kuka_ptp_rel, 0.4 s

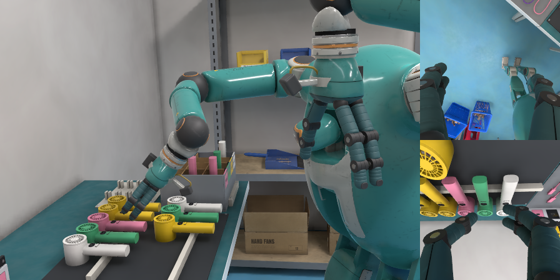R joints 95 38 -83 96 50 -94 20, 578 -111 121, 55 -35 -76, 49 87 -4, 38, tips 0 -28 146, 12 28 147, -12 27 147. L joints 92 99 -53 115 -66 104 -47, 359 358 316, 0 0 -100, 0 -100 0, 126, tips 0 75 145, 12 -74 147, -12 -74 147. Torso joints 468. Base. Camera 720 868 497, -32 -92 -23, -94 34 -5

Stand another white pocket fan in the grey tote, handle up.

R: PTP_REL {A1 -2.06, A2 -11.93, A3 -8.39, A4 -11.79, A5 -12.33, A6 0.55, A7 5.78}
L: PTP_REL {A1 -0.20, A2 -0.10, A3 -0.15, A4 -0.02, A5 -0.10, A6 -0.13, A7 -0.04}
SET_torso({t1 0.8})
